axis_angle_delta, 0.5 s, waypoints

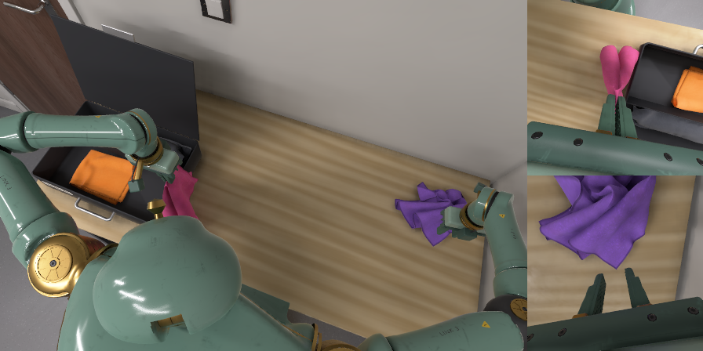R 514 -503 888, 0 0 -100, 16 -99 0, 31. L 333 238 1030, 1 -12 -99, 1 99 -12, 3. Base. Camera 76 -100 1838, 39 13 -91, 36 -93 2

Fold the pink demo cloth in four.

right rotation: -0.72 -0.37 0.59 0.3
left position: -0.1 3.9 -2.9; rotation: 0.99 0.03 0.17 1.4; gripper: 0.0
base: 0.0 -0.1 0.0
